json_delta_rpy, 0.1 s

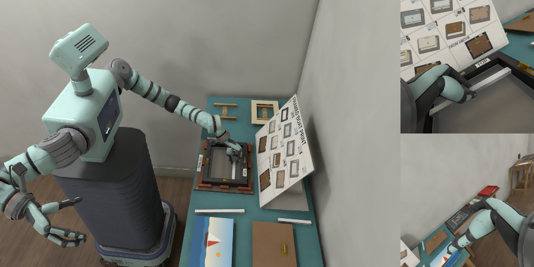R 239 -504 432, 78 44 -44, 45 -89 -7, 81, tips 13 -10 103, 18 89 104, 3 90 105. L 591 34 22, 1 -38 -93, -100 -3 0, 1, tips 13 -29 104, 13 -49 105, 6 -37 53. Base. Camera 583 -790 1017, -12 70 -70, 99 12 -4

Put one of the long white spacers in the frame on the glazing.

{"left": {"grip": 0.00, "thumb": {"thumb_x": -0.5, "thumb_y": 4.1, "thumb_z": 1.0}, "index": {"index_x": -0.5, "index_y": -4.1, "index_z": 1.0}}}
